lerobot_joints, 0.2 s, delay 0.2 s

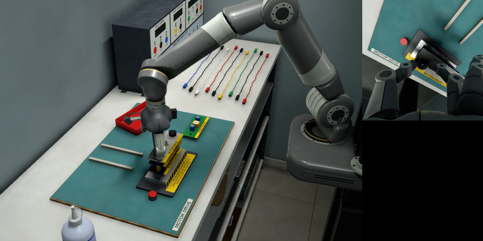R joints -22 27 -3 99 -16 64 63, 580 185 152, 0 0 -100, 46 -89 0, 26, tips 0 -26 176, 30 121 160, 0 23 178, -30 125 157. Torso joints 859. Base. Camera 207 1214 992, 23 -80 -55, -96 -27 -1
{"j1.pos": -22.3, "j2.pos": 27.0, "j3.pos": -3.5, "j4.pos": 98.8, "j5.pos": -15.5, "j6.pos": 63.7, "j7.pos": 63.4, "grip.pos": 17, "thumb_x.pos": 0.0, "thumb_y.pos": -26.2, "thumb_z.pos": 175.8, "index_x.pos": 30.3, "index_y.pos": 120.9, "index_z.pos": 160.4, "middle_x.pos": 0.0, "middle_y.pos": 23.2, "middle_z.pos": 177.8, "ring_x.pos": -30.3, "ring_y.pos": 124.7, "ring_z.pos": 156.7, "t1.pos": 859.1, "forward.pos": 0.0, "left.pos": 0.0, "turn_left.pos": 0.0}

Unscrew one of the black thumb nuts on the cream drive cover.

{"j1.pos": -16.3, "j2.pos": 27.1, "j3.pos": 4.1, "j4.pos": 98.8, "j5.pos": -19.7, "j6.pos": 63.5, "j7.pos": 30.2, "grip.pos": 6, "thumb_x.pos": 0.0, "thumb_y.pos": -13.5, "thumb_z.pos": 171.9, "index_x.pos": 30.3, "index_y.pos": 118.8, "index_z.pos": 162.5, "middle_x.pos": 0.0, "middle_y.pos": 4.8, "middle_z.pos": 171.0, "ring_x.pos": -30.3, "ring_y.pos": 117.7, "ring_z.pos": 162.7, "t1.pos": 859.1, "forward.pos": 0.0, "left.pos": 0.0, "turn_left.pos": 0.0}
